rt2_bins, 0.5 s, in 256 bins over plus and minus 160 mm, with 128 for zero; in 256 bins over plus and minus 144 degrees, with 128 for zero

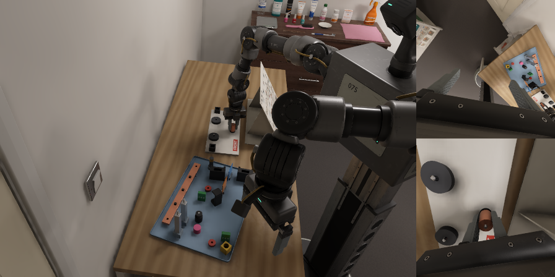R 124 -670 822, 0 0 -100, -97 26 0, 26. L 608 176 1339, 0 0 -100, 0 -100 0, 110. Base. Camera 929 482 1952, -37 -65 -66, -89 46 5

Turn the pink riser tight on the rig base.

0 127 128 128 128 128 72 221 128 128 128 128 128 128 0 128 128 128
